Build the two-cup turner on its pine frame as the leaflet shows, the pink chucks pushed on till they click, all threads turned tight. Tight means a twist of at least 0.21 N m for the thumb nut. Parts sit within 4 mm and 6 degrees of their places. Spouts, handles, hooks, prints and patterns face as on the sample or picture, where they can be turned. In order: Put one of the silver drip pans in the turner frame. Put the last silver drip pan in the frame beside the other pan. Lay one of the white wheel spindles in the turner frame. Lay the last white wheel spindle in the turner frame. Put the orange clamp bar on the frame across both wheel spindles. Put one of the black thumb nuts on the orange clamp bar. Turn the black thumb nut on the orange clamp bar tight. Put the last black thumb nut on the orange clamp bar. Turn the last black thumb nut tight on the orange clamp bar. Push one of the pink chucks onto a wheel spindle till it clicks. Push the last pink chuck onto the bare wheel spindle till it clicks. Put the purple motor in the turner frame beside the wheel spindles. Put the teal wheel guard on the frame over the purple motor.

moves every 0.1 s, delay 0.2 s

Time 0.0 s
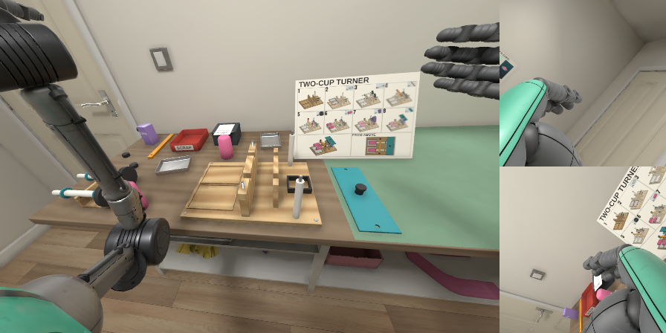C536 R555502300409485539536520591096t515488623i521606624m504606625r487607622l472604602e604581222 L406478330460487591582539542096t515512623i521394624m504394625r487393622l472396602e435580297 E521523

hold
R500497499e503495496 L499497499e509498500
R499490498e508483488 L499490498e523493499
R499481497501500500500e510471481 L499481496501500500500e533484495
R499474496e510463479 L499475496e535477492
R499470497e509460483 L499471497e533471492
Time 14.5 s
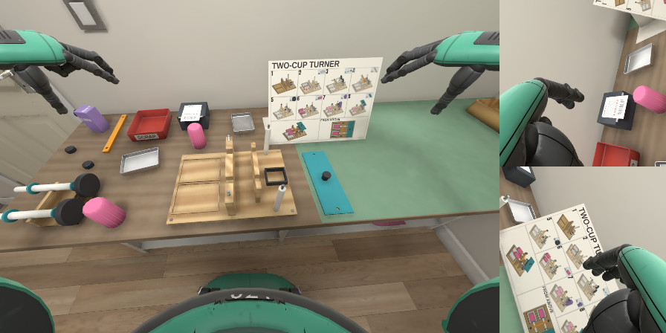C552 R587546336507591540431475568096t515488623i521606624m504606625r487607622l472604602e623559236 L413546335493591540431525432096t515512623i524395624m506394625r490460566l479461560e373543228 E500546

B529513517
B524510514
B518507510
B511505506
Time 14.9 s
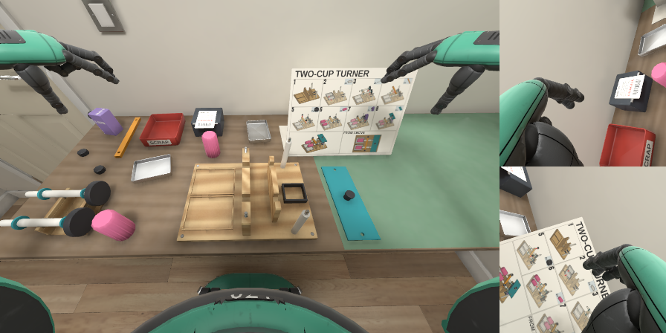C552 R587546336507591540431475568096t515488623i521606624m504606625r487607622l472604602e623559237 L413546335493591540432525432096t515512623i524395624m506394625r490460566l479461560e373543229 E500546

hold
hold
hold
hold
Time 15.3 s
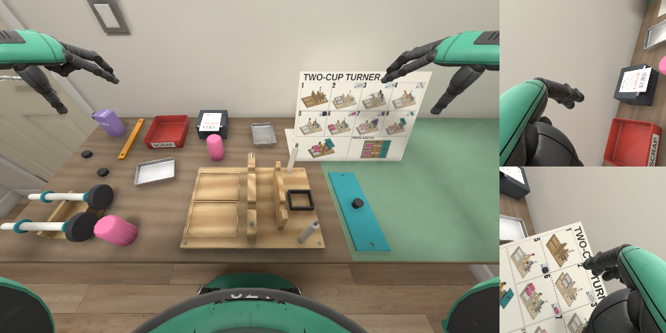C552 R587546336507591540431475568096t515488623i521606624m504606625r487607622l472604602e623559239 L413546335493591540431525432096t515512623i524395624m506394625r490460566l479461560e372543229 E500546

hold
hold
hold
hold
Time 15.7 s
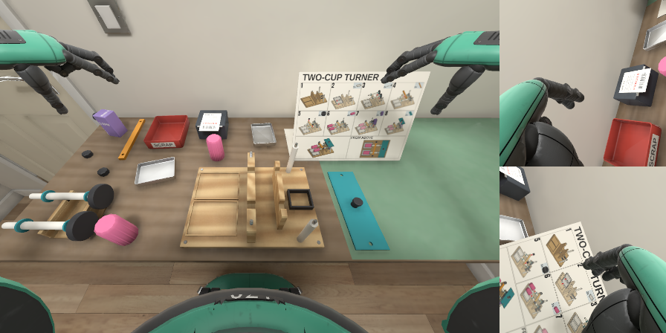C552 R587546336507591541431475568096t515488623i521606624m504606625r487607622l472604602e622559239 L413546335493591540431525432096t515512623i524395624m506394625r490460566l479461560e372543230 E500546

hold
hold
hold
R500503500 L500503500e501505503
R500509501e498512503 L500509501e501516504
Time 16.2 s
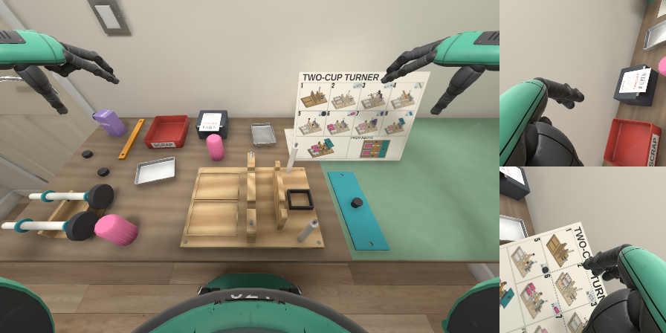C552 R587546336507591541431475568096t515488623i521606624m504606625r487607622l472604602e622559239 L412546335493591540431525432096t515512623i524395624m506394625r490460566l479461560e372543230 E500546

R500517501e498522506 L500517501e502529508
R500524502499500500500e498529507 L500524501499500500500e503539510
R500529502e497534506 L500529502e504545510
R500529501e496534505 L500529501e505544509
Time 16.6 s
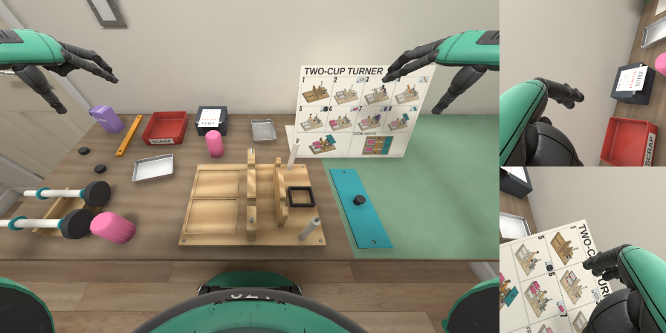C553 R587547334507591541431475568096t515488623i521606624m504606625r487607622l472604602e622559239 L413547334493591540431525432096t515512623i524395624m506394625r490460566l479461560e372544230 E500546

R500525500e497531505 L500525500e504540508
R500522499e499528506 L499522499e503536509
R500521499e499528506 L500521500e503536510
R500523500e499529506 L500523500e504537510
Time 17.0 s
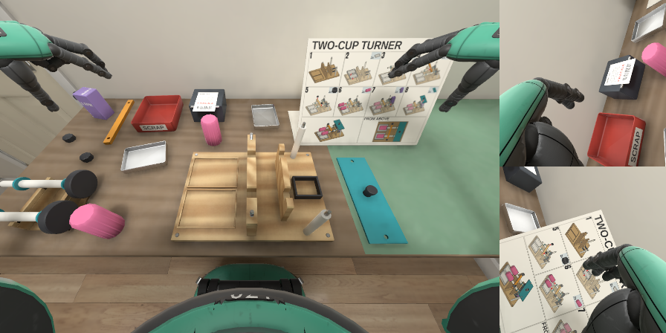C556 R587547330507591540431475568096t515488623i521606624m504606625r487607622l472604602e620562236 L413547330493592540431525431096t515512623i524395624m506394625r490460566l479461560e374551229 E500546

R500522500e499529507 L500522500e504536510
R500522500e499529508 L500522500e504535510
R500520499e499529508 L500520499e504535511
R500517499e500527509 L500518498e503534512
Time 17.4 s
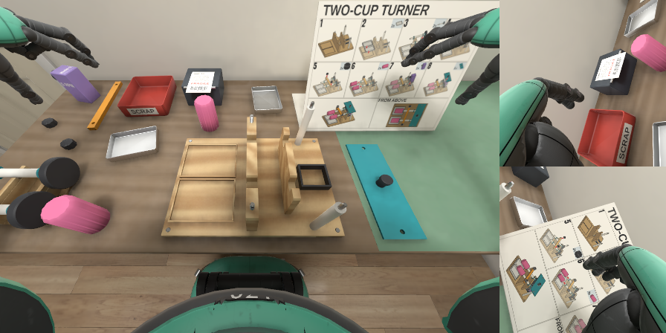C559 R587544325507591540431475568096t515488623i521606624m504606625r487607622l472604602e620562233 L413544324493592540431525431096t515512623i524395624m506394625r490460566l479461560e376554227 E500546

R500512498e502523510 L500512498e502529513
R500504498501500500500e501514507 L500504498501500500500e501519511
Re500504503 Le501507505
hold
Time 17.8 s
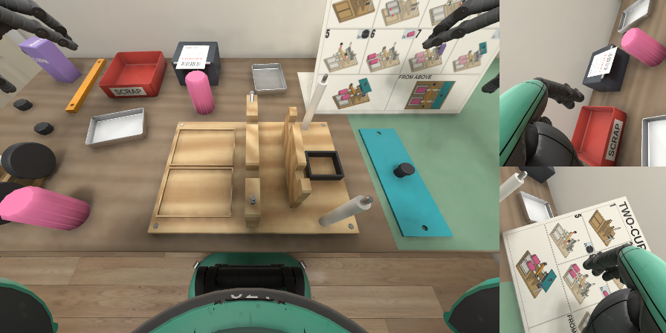C562 R587539319506591540431475568096t515488623i521606624m504606625r487607622l472604602e620561231 L413539318493592540431525432096t515512623i524395624m506394625r490460566l479461560e377556227 E500546

hold
hold
hold
Le503506506
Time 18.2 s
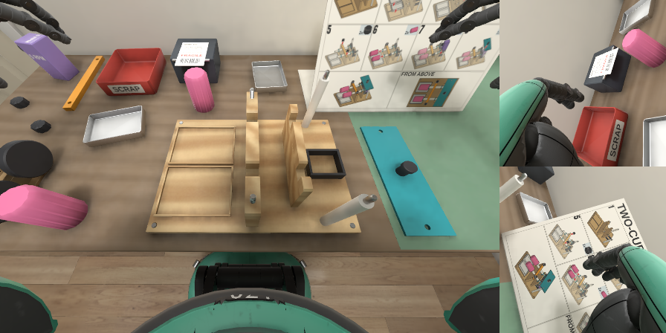C562 R587538318506591541431474568096t515488623i521606624m504606625r487607622l472604602e620562232 L413538318493591541431525432096t515512623i524395624m506394625r490460566l479461560e377557228 E500546

Le508514514
Le512519520
L500500500e515520522
Le516519523
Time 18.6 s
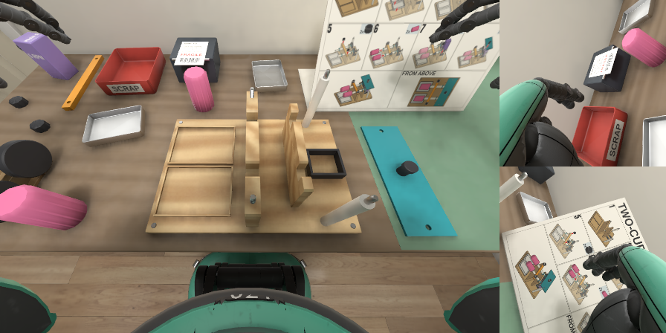C562 R587538318506591541431474568096t515488623i521606624m504606625r487607622l472604602e620562232 L413538318493591540431525432096t515512623i524395624m506394625r490460566l479461560e379560230 E500546

Le513514518
hold
hold
hold
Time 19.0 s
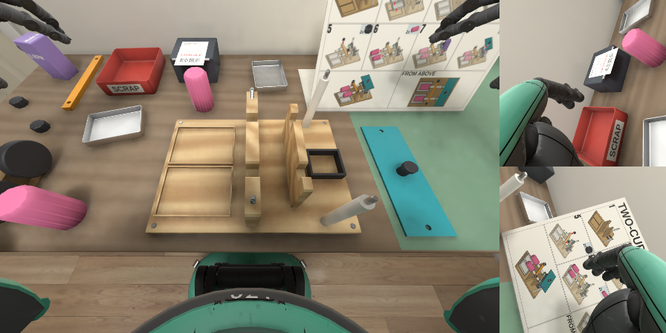C562 R587538318506591541431474568096t515488623i521606624m504606625r487607622l472604602e620562232 L413538318494591540431525432096t515512623i524395624m506394625r490460566l479461560e384567239 E500546

L503494500499500500500t500497501i500506501m500503500
L508487500498502500500t500492501i500511501m500508500
L516475499497504501500t500488501i500514501m500512500
L523466499496505501500t500488501i500512500m500512500e485459516
